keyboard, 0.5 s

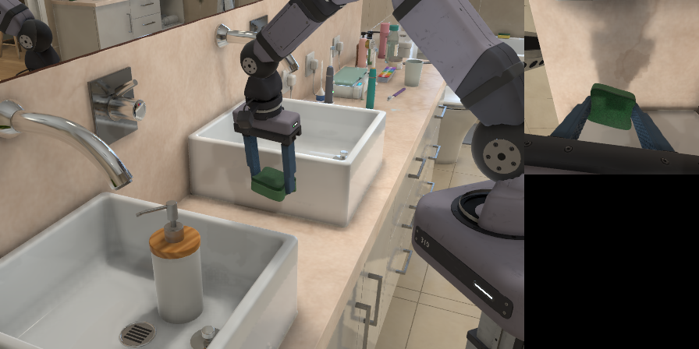R 20 494 978, 9 98 15, -84 0 54, 72. Camera 1473, 0 44 90, 100 1 0

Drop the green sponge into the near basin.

> d35 r67 w72 e14 x2
